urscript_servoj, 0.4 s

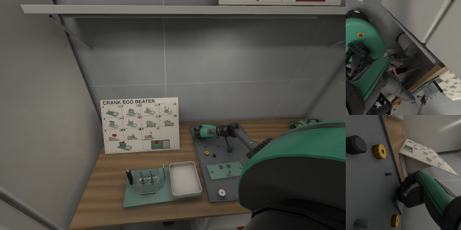R joints 23 43 -4 31 116 -60 -151, 502 -538 882, 68 -13 -72, 39 90 19, 11, tips 14 33 124, 24 60 126, 6 60 126, -10 41 57, -21 41 52. L joints -24 19 12 78 96 -72 61, 275 231 834, 37 -91 18, -12 15 98, 96, tips 15 12 123, 21 -106 124, 4 -106 125, -13 -107 122, -28 -104 102. Torso joints 426. Base. Head -34 36. Camera 74 -48 1502, 67 -45 -59, -56 -83 0
servoj([0.4055, 0.7473, -0.0704, 0.5330, 2.0315, -1.0446, -2.6415]) # right
rq_move(225) # right
set_thumb([0.014, 0.033, 0.124]) # right
set_index([0.024, 0.060, 0.126]) # right
set_middle([0.006, 0.060, 0.126]) # right
set_ring([-0.010, 0.041, 0.057]) # right
set_little([-0.021, 0.041, 0.052]) # right
servoj([-0.4189, 0.3352, 0.2138, 1.3616, 1.6709, -1.2556, 1.0622]) # left
rq_move(0) # left
set_thumb([0.015, 0.012, 0.123]) # left
set_index([0.021, -0.106, 0.124]) # left
set_middle([0.004, -0.106, 0.125]) # left
set_ring([-0.013, -0.107, 0.122]) # left
set_little([-0.028, -0.104, 0.102]) # left
set_torso([0.426])
set_base([0.000, 0.000, 0.0000])
set_head([-0.5918, 0.6296])

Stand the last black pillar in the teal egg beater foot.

servoj([0.2632, 0.8026, -0.0350, 0.7612, 2.0401, -0.9884, -2.5092]) # right
rq_move(255) # right
set_thumb([0.017, 0.046, 0.120]) # right
set_index([0.022, 0.051, 0.123]) # right
set_middle([0.005, 0.051, 0.122]) # right
set_ring([-0.011, 0.042, 0.056]) # right
set_little([-0.021, 0.041, 0.051]) # right
servoj([-0.4183, 0.3354, 0.2138, 1.3607, 1.6711, -1.2560, 1.0620]) # left
set_base([0.000, 0.000, 0.0004])
